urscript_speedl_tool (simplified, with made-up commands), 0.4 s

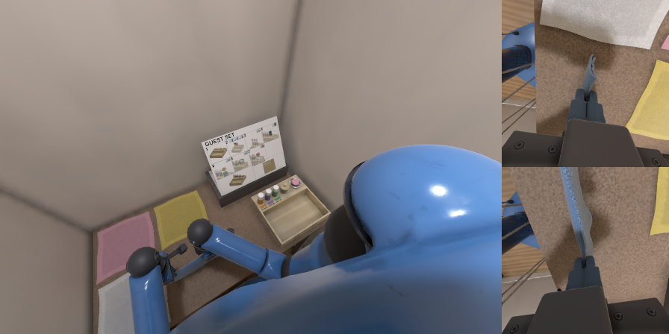R -152 761 181, 1 100 0, -50 1 87, 4. L -295 763 100, 0 100 0, -49 0 87, 6. Base. Camera 911, 0 78 63, 100 0 0

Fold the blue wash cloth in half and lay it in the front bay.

right: speedl(in_tool([0.000, 0.000, 0.000, 0.00, 0.00, 0.00]), a=5)
right: rq_move(251)
left: speedl(in_tool([0.000, 0.000, 0.000, 0.00, 0.00, 0.00]), a=5)
left: rq_move(236)
set_base([-0.080, -0.129, 0.003])
